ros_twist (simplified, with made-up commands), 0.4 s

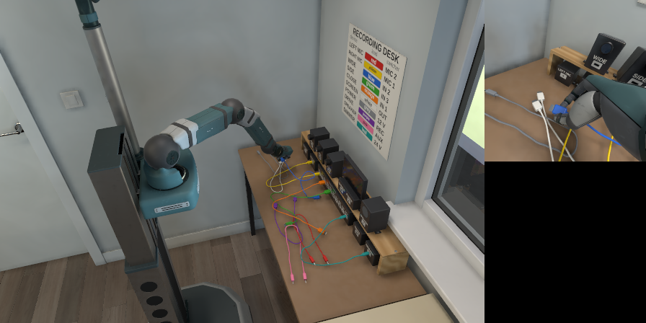R 591 459 77, -6 41 -91, 99 17 1, 7, tips 16 32 125, 16 62 125, 7 44 63. Base. Camera 181 -996 1219, 11 79 -60, 98 -20 -9

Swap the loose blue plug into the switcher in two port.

twist: {linear: {x: 0.031, y: -0.142, z: 0.127}, angular: {x: 0.00, y: 0.01, z: -0.19}}
gripper: {position: 0.000}
thumb: {thumb_x: 0.000, thumb_y: 0.000, thumb_z: 0.000}
index: {index_x: 0.000, index_y: 0.000, index_z: 0.000}
middle: {middle_x: 0.000, middle_y: 0.000, middle_z: 0.000}
cmd_vel: {linear: {x: 0.000, y: 0.000}, angular: {z: 0.000}}
